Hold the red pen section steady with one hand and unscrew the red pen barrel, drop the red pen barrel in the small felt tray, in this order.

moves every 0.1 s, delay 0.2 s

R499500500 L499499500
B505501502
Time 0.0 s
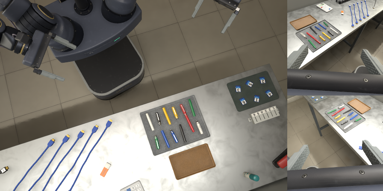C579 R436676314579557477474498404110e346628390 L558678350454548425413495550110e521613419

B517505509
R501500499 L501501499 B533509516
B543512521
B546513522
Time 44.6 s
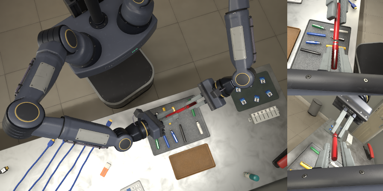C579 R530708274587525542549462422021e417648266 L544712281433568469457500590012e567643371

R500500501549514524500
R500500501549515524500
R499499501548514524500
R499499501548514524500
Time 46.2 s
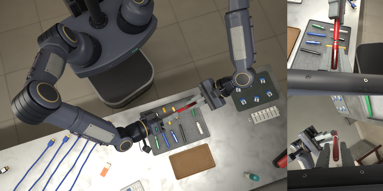C579 R530708274587525542460587530020e430637274 L544712281433568469457500590012e567643371

hold
hold
R500499501499500499500
R500499501486496492500
R499499501467490483500
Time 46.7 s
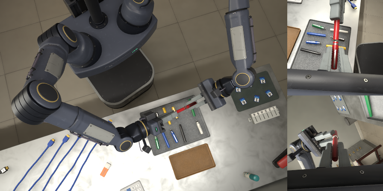C579 R530708274587525542461588527011e430637274 L544712281434568469457500590012e567643371

R499499501455487477500
R499499501452486476500e489509492
R499499501450486475500
R499499500451486475500
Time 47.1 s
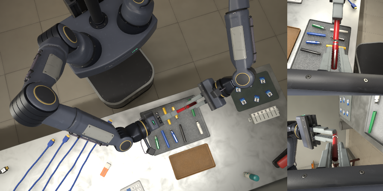C579 R530708274587526542487594470011e427639272 L544712281434568469457500590012e567643371

R499500500451486475500
R499500500452486476500
R499499500451486475500
R499499500450486475500
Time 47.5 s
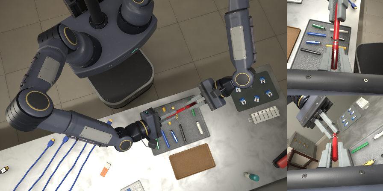C579 R530708274587525542526549417011e422642269 L544712281434568469457500590012e567643371

R499499500451486476500
R499499500452486476500
R499499500451486475500
R499499500451486475500
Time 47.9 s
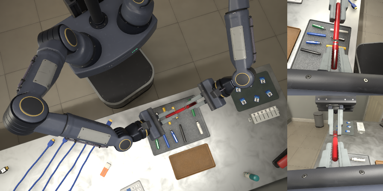C579 R530708274587525542549461422011e418647266 L544712281434568468457500590012e567643371

R499499500451486475500
R499499500451486475500
R499499500451486476500
R499499500451486475500e487522492
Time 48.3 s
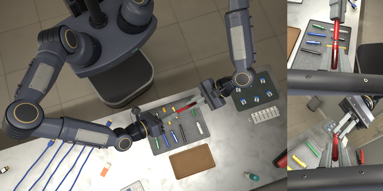C579 R530708274587525542539412472011e413653263 L544712281434568468457500590012e567643371

R499499500451486475500
R499499500451486475500
R499499500451486475500
R499499500452486476500
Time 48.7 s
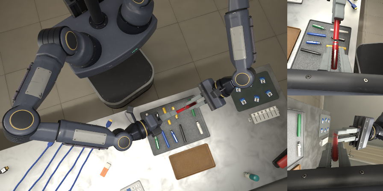C579 R530708274587525542504411546011e408661261 L544712281434568468457500590012e567643371

R499499500452486476500
R499499500452486475500
R499499500451486475500
R499499500451486476500
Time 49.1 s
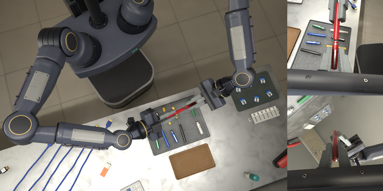C579 R530708274587525543462478590011e404671259 L544712281433568468457500590012e567643371

R499499501466491483500
R499499501485496492500
hold
hold
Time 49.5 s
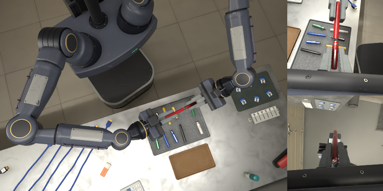C579 R529708274587525542452522585011e402678258 L544712281434568469457500590012e567643371

hold
hold
R500499502
hold
R500499502
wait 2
R495498499
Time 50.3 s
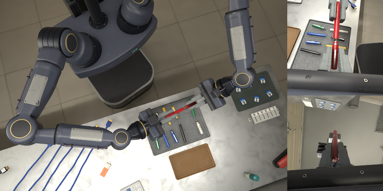C579 R529708274587525542452522585011e402678258 L544712281433568469457500590012e567643371

R489496496
R486495494
R487496495504501501500
R492498498520506510500 L500502500500496499500
R497499500538511519500 L500505500501492499500
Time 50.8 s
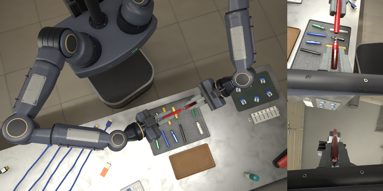C579 R525707272587525542452522585011e397677259 L544712281433568469457500590012e567643371

R500498501547513523500 L500508501502489499500
R500499501549514524500 L500510500502487499500
R500499501549514525500 L499510499502486499500
R499499501548514524500 L499509500502486499500
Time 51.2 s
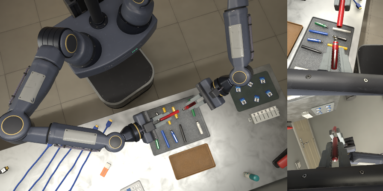C579 R524706272587525542469462587011e399668260 L544715281438569462447499585012e566640373

R499499500549514524500 L499510500503485499500
R500500501549514524500 L500510500503485499500
R500500501549514524500 L500510500502486499500e497495502
R499499501548514524500 L500510500502486499500e497495502
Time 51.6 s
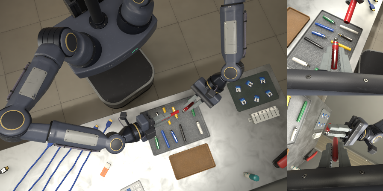C579 R524706272587525542507408539011e404658263 L544719280448572453430496571012e564637375

R499499501548514524500 L500509500502486499500e495494499
R500499501549514524500 L499510500503486499500e493493497
R500499501548514524500 L500510501503486499500
R499499500545514523500 L500510501502486499500
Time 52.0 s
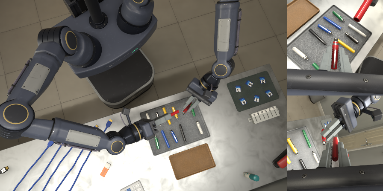C579 R524706272587525542541415466011e409650265 L544724280460574446417495555012e562634375

R493498494530512516500 L501510501502485498500
R491498485514511510500 L500510501503485498500
R503503474506512508500 L500509500503486499500
R519508467505513509500 L500510500503486499500
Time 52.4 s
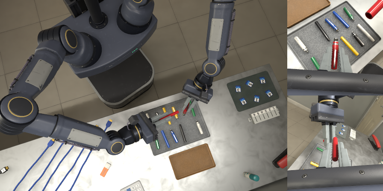C579 R523706270588527539547459422011e411643269 L545729280474577441407495536012e558631372

R529511465506514510500 L501511501503486499500
R531511466506515510500 L501511501502486499500
R531512468505516510500 L501510502502486499500
R531512467505516510500 L501510502503486499500
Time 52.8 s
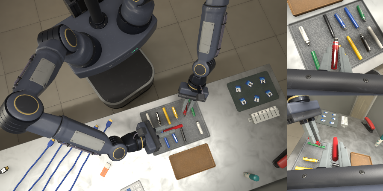C579 R532710254590537523534474410011e421644268 L545734279488579440401495513012e552628367

R530512466505516510500 L501510501503485499500
R530512466505515510500 L501510501502486499500
R530513467506515511500 L501510502502486498500
R529515469506515511500 L502510502503486498500
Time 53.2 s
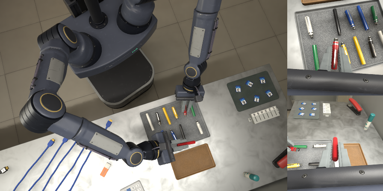C579 R544715241588547509518484403011e438645270 L545738280500581442400496494012e544626359

R525523472505516510500 L502510502503485499500
R519532478505516510500 L502511502503485499500
R510540487505515510500 L502511502502487499500
R502541494504514509500 L501511501502489499500
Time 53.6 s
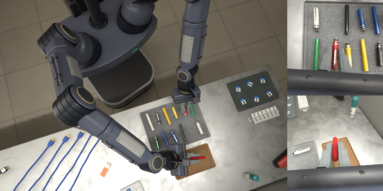C579 R556726227579562494496496400011e457651275 L547743280515584447404498470012e532626350

R498535499503509506500 L500513502501493499500
R498528500501505504500 L499513501
R499518500 L500511501
R500512502 L500508501
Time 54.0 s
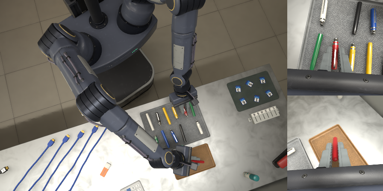C579 R556739225572569487483500402011e465657277 L547748281521584451408500460012e528629344

R499504501
L499500501
R499499501501500500500
hold
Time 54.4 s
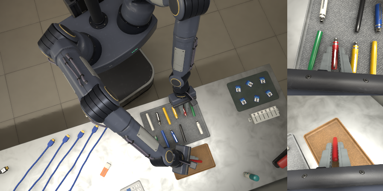C579 R556744225571569486482499402011e466659276 L547751280521584451408500461012e530631343

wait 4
R499499500
hold
hold
hold
R499499501500500500523 L499500501500500500515
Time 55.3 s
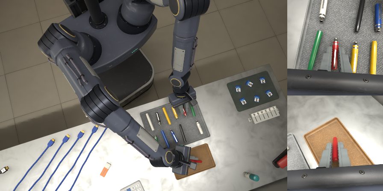C579 R556744225571570487482500402011e466659276 L547751281521584451408500461012e530631343

hold
hold
hold
hold
hold
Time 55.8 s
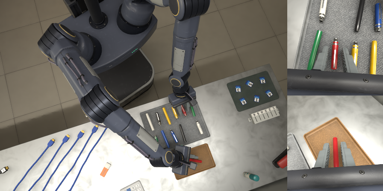C579 R556744225571570487482500402034e466659276 L547751281521584451408500461027e530631343

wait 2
R497493501 L500497500
R494484502 L500494500
R490473503 L499488501
R486464503 L499481502
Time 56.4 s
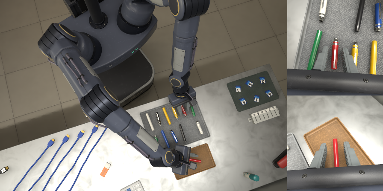C579 R556742225571570487482500402034e465656277 L547751280521584451408500461027e529630343

R484458504 L498473503
R484459504 L497466505
R485462503 L496460509
R488469503 L495457512
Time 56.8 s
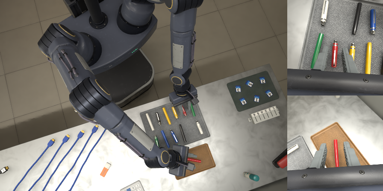C579 R550727226571570487482500402034e459643281 L547742281521584451408500461027e521622348

R492479502 L495458512e464479523
R496490502 L496466510e472485520
L498478506
R500500501 L499490503
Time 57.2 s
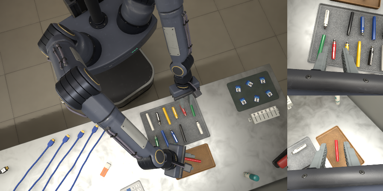C579 R545716227571570487482500402034e456637284 L545724286521584450408500461027e507613359

hold
L499500501
hold
hold
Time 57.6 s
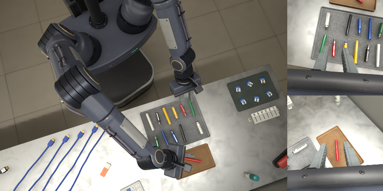C579 R546716227571570487482500402034e456637284 L544721287521584451408500461027e504612360

hold
hold
hold
hold
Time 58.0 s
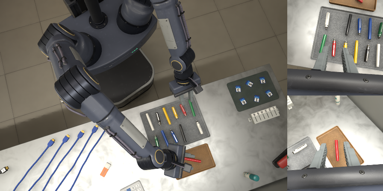C579 R546716227571570487482500402034e456637284 L544721287521584451408500461027e504612360

L500499501
hold
hold
hold
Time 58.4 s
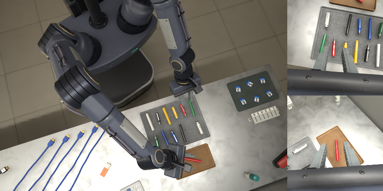C579 R546716227571570487482500402034e456637284 L544721287521584451408500461027e504612360

done
